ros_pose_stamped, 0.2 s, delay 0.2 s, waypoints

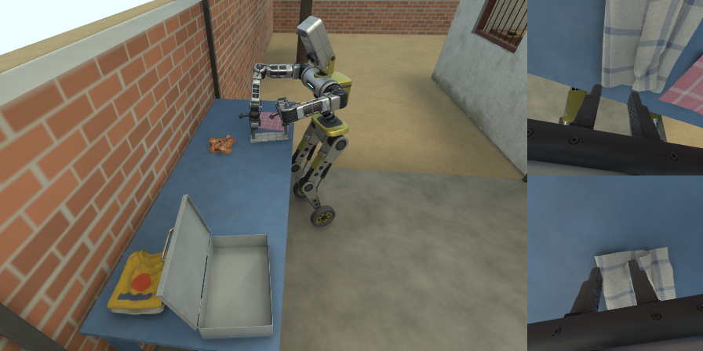R 466 -81 47, 9 -4 -99, -16 -99 3, 36. L 246 -33 62, -14 2 -99, -28 -96 2, 36. Base. Camera 879 1426 1013, -23 -73 -65, -95 32 -1
right_pose: {position: {x: 0.4661, y: -0.0810, z: 0.0475}, orientation: {x: 0.995, y: -0.080, z: 0.049, w: 0.017}}
right_gripper: {position: 0.0360}
left_pose: {position: {x: 0.2460, y: -0.0329, z: 0.0622}, orientation: {x: 0.987, y: -0.143, z: -0.073, w: 0.000}}
left_gripper: {position: 0.0357}
base: {forward: 0.0000, left: 0.0000, turn_left: 0.000}

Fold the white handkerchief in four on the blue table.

right_pose: {position: {x: 0.4737, y: -0.0582, z: 0.0535}, orientation: {x: 0.993, y: -0.104, z: 0.050, w: 0.024}}
left_pose: {position: {x: 0.2530, y: -0.0121, z: 0.0542}, orientation: {x: 0.993, y: -0.108, z: -0.054, w: 0.009}}
base: {forward: -0.0001, left: 0.0000, turn_left: 0.000}
